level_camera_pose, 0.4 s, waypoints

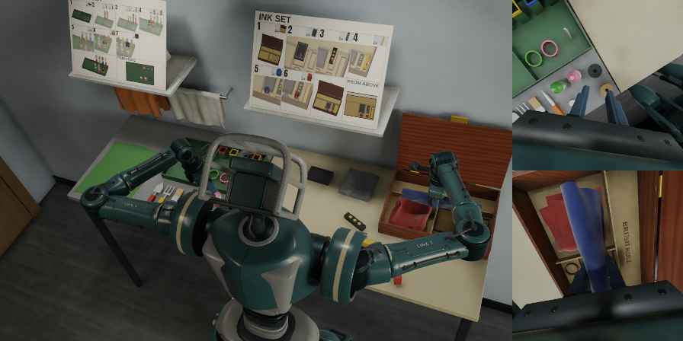R 388 1399 1023, 4 100 9, 40 -9 91, 30. L -354 1331 1114, 25 97 4, 37 -5 -93, 31. Base. Camera 1512, -11 75 65, 99 15 0
R597850506504600509540491591030 L411833529525597504537495407031 B500500500

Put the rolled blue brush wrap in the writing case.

R603861519505599513540486591027
